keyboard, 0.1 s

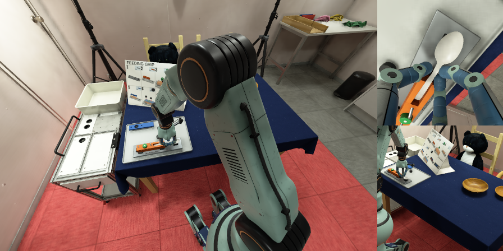R -110 628 387, -2 100 -2, 20 -2 -98, 9, tips 0 -22 147, 6 3 147, -7 4 147. Camera 678, 0 78 63, 100 0 0

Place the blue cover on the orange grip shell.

> r2 x3
